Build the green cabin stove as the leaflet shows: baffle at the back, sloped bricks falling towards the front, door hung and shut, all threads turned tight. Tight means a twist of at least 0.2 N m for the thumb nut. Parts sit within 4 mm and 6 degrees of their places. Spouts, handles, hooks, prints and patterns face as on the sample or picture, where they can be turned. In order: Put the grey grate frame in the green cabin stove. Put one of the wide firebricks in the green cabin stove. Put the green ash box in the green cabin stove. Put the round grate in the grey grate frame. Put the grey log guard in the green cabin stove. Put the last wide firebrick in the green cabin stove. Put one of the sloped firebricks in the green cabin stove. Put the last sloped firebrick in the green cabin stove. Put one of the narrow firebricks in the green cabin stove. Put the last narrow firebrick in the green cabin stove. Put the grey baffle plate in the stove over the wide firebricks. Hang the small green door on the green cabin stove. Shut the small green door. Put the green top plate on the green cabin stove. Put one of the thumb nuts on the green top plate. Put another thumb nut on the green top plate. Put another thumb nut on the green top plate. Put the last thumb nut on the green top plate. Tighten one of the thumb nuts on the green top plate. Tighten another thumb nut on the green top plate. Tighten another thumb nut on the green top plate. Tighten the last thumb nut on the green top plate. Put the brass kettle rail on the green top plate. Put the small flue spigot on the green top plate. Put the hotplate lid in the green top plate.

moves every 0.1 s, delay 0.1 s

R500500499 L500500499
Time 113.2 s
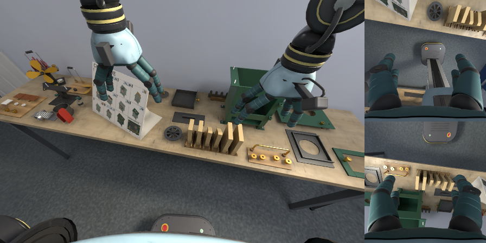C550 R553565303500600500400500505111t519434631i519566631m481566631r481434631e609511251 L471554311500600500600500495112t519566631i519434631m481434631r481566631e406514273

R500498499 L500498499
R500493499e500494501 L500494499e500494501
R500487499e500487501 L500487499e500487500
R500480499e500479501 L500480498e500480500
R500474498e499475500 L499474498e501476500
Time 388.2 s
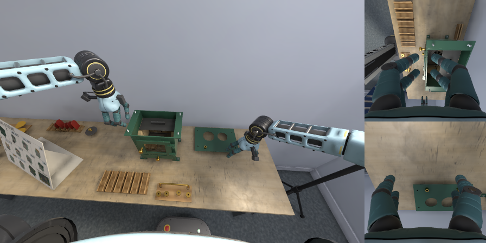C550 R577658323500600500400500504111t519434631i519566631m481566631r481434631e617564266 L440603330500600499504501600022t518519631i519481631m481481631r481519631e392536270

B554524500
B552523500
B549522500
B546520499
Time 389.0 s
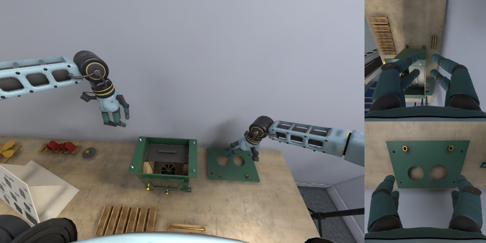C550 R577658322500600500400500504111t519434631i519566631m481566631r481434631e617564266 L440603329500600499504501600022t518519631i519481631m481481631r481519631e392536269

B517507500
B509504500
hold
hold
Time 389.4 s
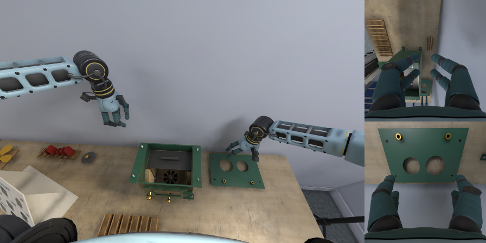C550 R577658322500600500400500504111t519434631i519566631m481566631r481434631e617564267 L440603329500600499504501600022t518519631i519481631m481481631r481519631e391536270

hold
hold
hold
R499515501t500505500i500495500m500495500r500505500
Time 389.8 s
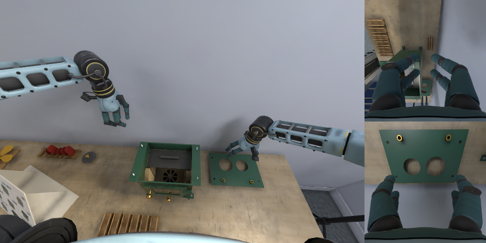C550 R577658323500600500400500504111t519434631i519566631m481566631r481434631e616564269 L440603330500600499504501600022t518519631i519481631m481481631r481519631e391536273

R500530499
R501544498i500495500
R501549498t500503500i500496500m500497500r500503500
R500545499i500495501m500495501r500504501
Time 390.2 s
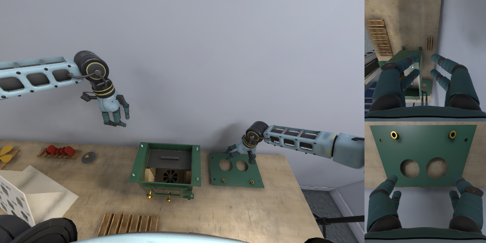C550 R577666323500600500400500504106t519439631i519561631m481561631r481439632e614568271 L440603330500600499504501600022t518519631i519481631m481481631r481519631e391536272

R500536499i500499500m500499500r500502500
R500522499t500504500i500493501m500494501r500506501
Rt500500499i500501499m500501499r500500499
Rt500503501i500494501m500494501r500504501
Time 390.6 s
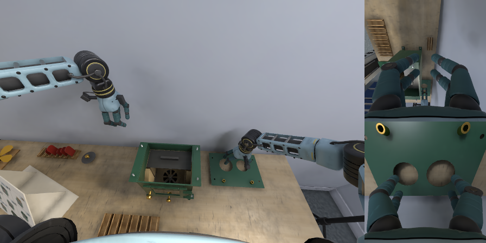C550 R577680322500600500400500504097t519443632i519556632m481557632r481443632e609575273 L440603330500600499504501600022t518519631i519481631m481481631r481519631e391536272

Rt500498500i500503499m500503499r500498499
Rr500498499
hold
hold
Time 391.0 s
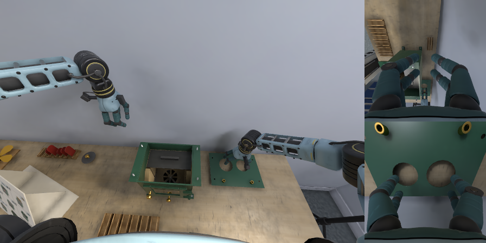C550 R577680323500600500400500504099t519442632i519557631m481558631r481442631e609575274 L440603330500600499504501600022t518519631i519481631m481481631r481519631e391536272

R500511496
R501522494i500501500
R501527493
R501525495
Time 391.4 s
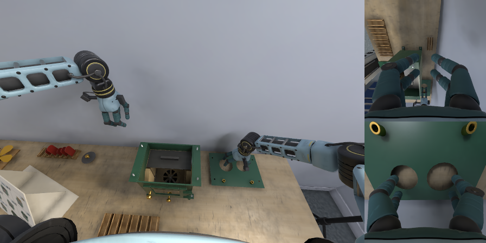C550 R577684322500600500400500504101t519441632i519558631m481559631r481441631e608577274 L440603330500600499504501600022t518519631i519481631m481481631r481519631e391536272

R500520497
R500517498
R500514499
R500513499
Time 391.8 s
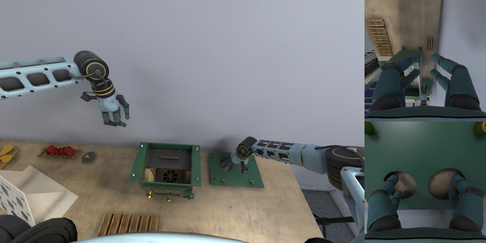C550 R578692321500600500400500504102t519441632i519559631m481559631r481441631e605582274 L440603330500600499504501600022t518519631i519481631m481481631r481519631e391536272

R500509499
hold
hold
hold
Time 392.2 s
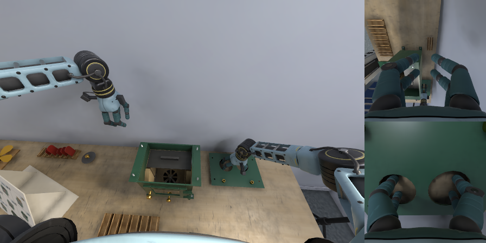C550 R578695321500600500400500504102t519441632i519559631m481559631r481441631e603584274 L440603330500600499504501600022t518519631i519481631m481481631r481519631e391536272

Rt500492499i500502501m500502501r500498501
Rt500483495i500509498m500509498r500491498
Rt500483494i500510497m500510497r500490497
Rt500487494i500511496m500511496r500489496
Rt500489494i500509497m500509497r500491497
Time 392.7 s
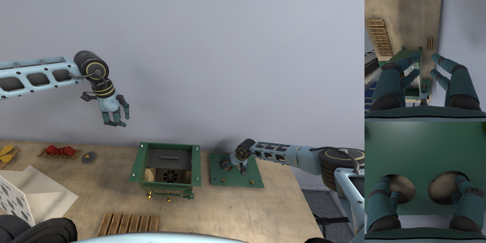C550 R578695321500600500400500504111t519427628i519567629m481567629r481434629e603584274 L440603330500600499504501600022t518519631i519481631m481481631r481519631e391536272

Rt500485491i500507498m500507498r500493498
Rt500482487i500507497m500509496r500494497
Rt501480485i500511495m500513493r500492496
Rt502483487i500515492m500517491r500490495
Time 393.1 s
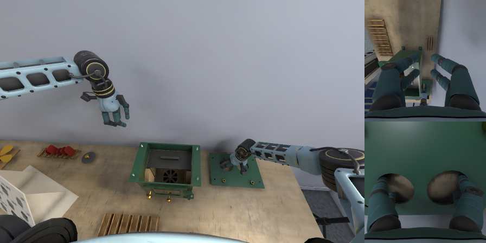C550 R577696321499600500400499503111t518422626i519570629m481569630r481427628e603584274 L440603329500600499504501600022t518519631i519481631m481481631r481519631e391536272

Ri500516491m500517491r500490495
Rm500517491r500488493
Rr500484489
hold
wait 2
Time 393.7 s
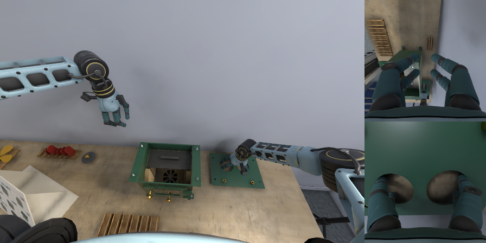C550 R578696321498600500400498504111t517421625i519569630m481568631r481426627e603585274 L440603329500600499504501600022t518519631i519481631m481481631r481519631e391536272

hold
R501497499
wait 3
R500493499e498495505
R500489499
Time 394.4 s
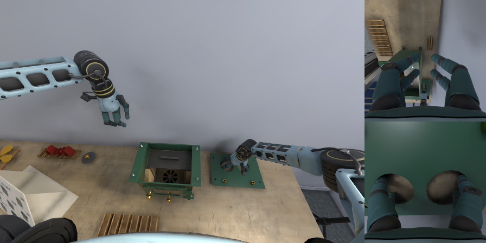C550 R578696320498600500400498504111t517421625i519569630m481568631r481425627e604584274 L440603329500600499504501600022t518519631i519481631m481481631r481519631e391536272

R499483500i500515492m500514492r500493496
R499476499i500517491m500516491r500490494
R498464499i500517491r500488492
R497449499i500517491r500486490
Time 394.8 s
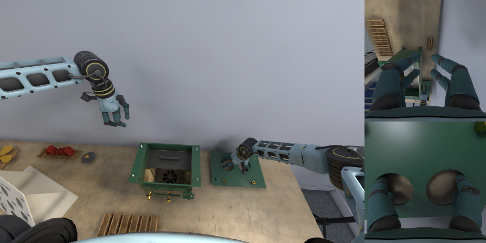C550 R578692320499600501400499504111t517420625i519567631m481567631r481424626e605581274 L440603329500600499504501600022t518519631i519481631m481481631r481519631e390536271

R494437500i500517491r500484489
R490431500i500517491
R487429500
R485429500e509471498
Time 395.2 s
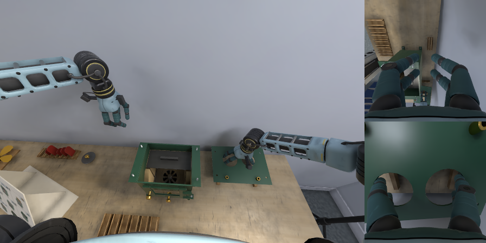C550 R576672321500600502400500504111t517419624i519565633m481566632r481421625e612572271 L440603329500600499504501600022t518519631i519481631m481481631r481519631e390536272

R485428500
R484428499
R483428500
R479430500
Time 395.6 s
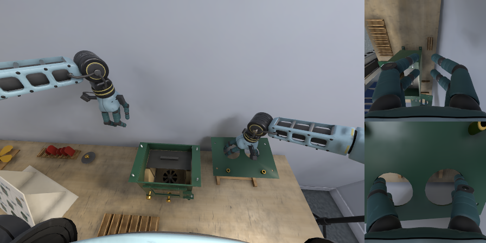C550 R571648321500600502400500504111t517419624i519564633m481566632r481420625e617562268 L440603329500600499504501600022t518519631i519481631m481481631r481519631e391536271

R471435501
R461441502e485478519
R449453503498500499500
R440463503
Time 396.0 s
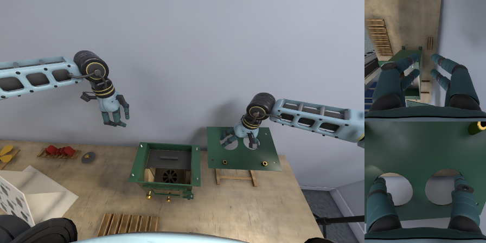C550 R563630322500600502400500504111t517419624i519564633m481566632r481420625e616555269 L440603329500600499504501600022t518519631i519481631m481481631r481519631e390536272

R436474503498500500500
R436481503
R445486502
R457489501
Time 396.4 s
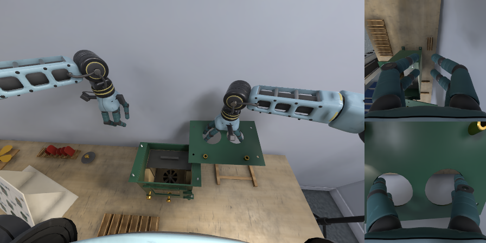C550 R543621323501600501400501505111t517419624i519564633m481566632r481420625e605550280 L440603329500600499504501600022t518519631i519481631m481481631r481519631e391536271

R474491499
hold
R497495498
hold
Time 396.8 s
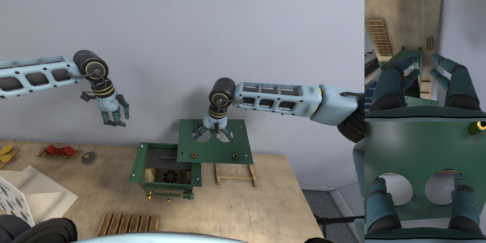C550 R531619324500600501400500505111t517419624i519564633m481566632r481420625e597550286 L440603329500600499504501600022t518519631i519481631m481481631r481519631e391536271

hold
hold
R500495498498500500500
B499500500
B493503500
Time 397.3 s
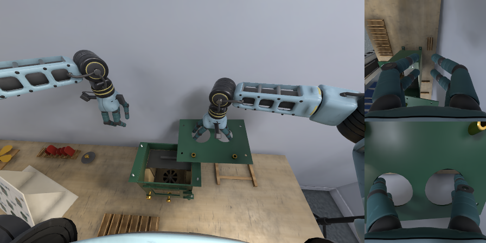C550 R531619324500600501400500504111t517419624i519564633m481566632r481420625e597550286 L440603329500600499504501600022t518519631i519481631m481481631r481519631e391536271

B481509500
R499494495499500499500 B467516501
R496492492 B457521501
B450524501
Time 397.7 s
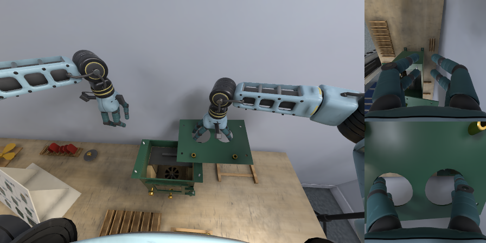C551 R531620322499600499400499504111t517418624i519564633m481566632r481420625e594550281 L440603328500600498504502600022t518519631i519481631m481481631r481519631e388536265

B448525501
B450524501
B456521501
B466517501
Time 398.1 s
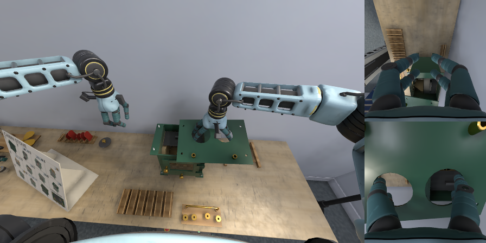C550 R531619324500600500400500504111t517419624i519564633m481566632r481420625e598550288 L441603330500600499504501600022t518519631i519481631m481481631r481519631e392536273

B478511501
hold
hold
hold
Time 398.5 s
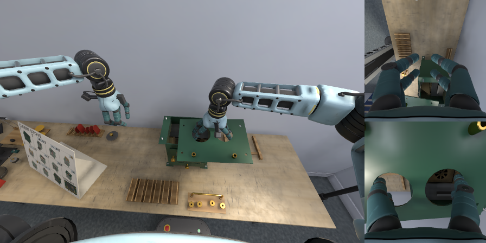C550 R532619325500600500400500504111t517419624i519564633m481566632r481420625e598551288 L441603330500600499504501600022t518519631i519481631m481481631r481519631e393536274

hold
hold
hold
hold
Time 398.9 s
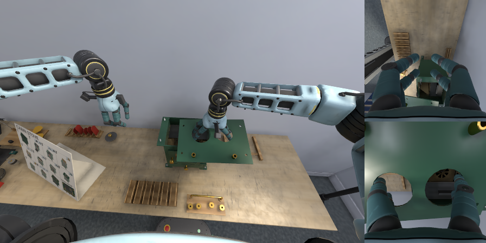C550 R531620323500600500400500504111t517419624i519564633m481566632r481420625e596550285 L440603329500600498504502600022t518519631i519481631m481481631r481519631e390536270

hold
hold
hold
hold
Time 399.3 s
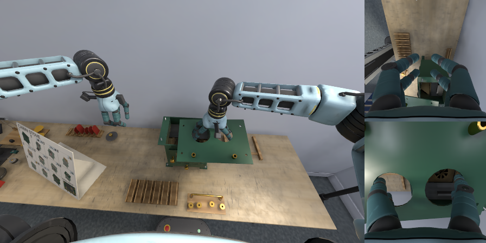C550 R531619324500600500400500504111t517419624i519564633m481566632r481420625e597550287 L440603329500600499504501600022t518519631i519481631m481481631r481519631e391536272

hold
hold
R488497508 L506498496500500495500t500512500i500488500m500489500r500511500
R476499519 L512498497500500489500t500524500i500477500m500477500r500523500
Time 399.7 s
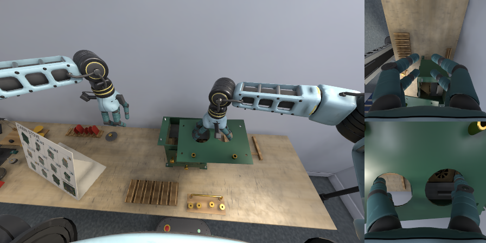C550 R531619324500600500400500504111t517419624i519564633m481566632r481420625e597550286 L440603329500600499504501600022t518519631i519481631m481481631r481519631e391536271

R464501529 L517498497500500484500t500533500i500466500m500466500r500534500
R458502533 L518499496500500482500t500536499i500462499m500462499r500538499
R456502533 L519498495500501481500i500472499r500528499
R459502531 L519497494500501482500
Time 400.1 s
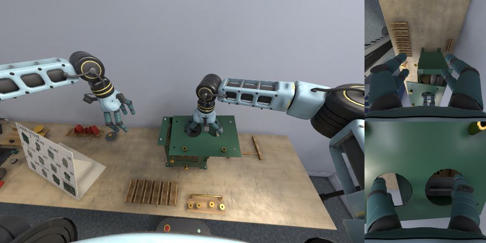C550 R521621332501600499400501504111t517418624i519564633m481566632r481420625e584552292 L446603329515599499504501600085t518552632i519451632m481450633r481549632e389539269

R469506522 L518497494500500484500
R481510514 L515498495500500487500
R492508506 L511498496r500501500
R498503502500501500500 L506499497500500496500m500499500
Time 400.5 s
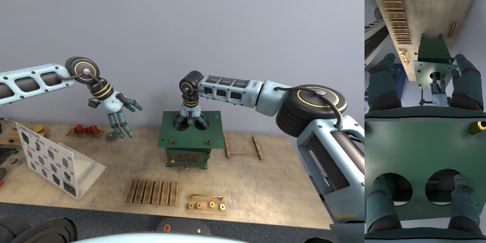C550 R510624341500600499400500504111t517418624i519565633m481566632r481420625e570556295 L453602327534594499505500600112t518565631i519434631m481435631r481566631e387542267

hold
R500499498
R500499498
hold
